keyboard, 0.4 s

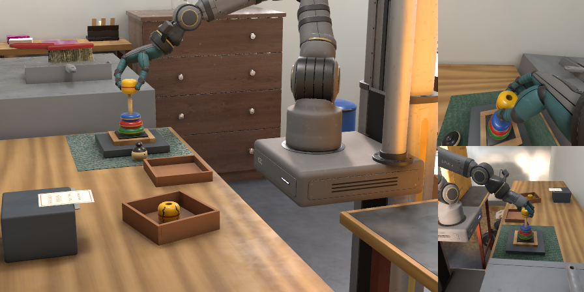R -215 296 1578, -19 85 -50, -94 0 35, 30, tips 13 17 104, 21 59 105, 5 60 106. Base. Camera 449, 0 27 96, 100 0 0

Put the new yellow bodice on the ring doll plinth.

> f8 w1 x15
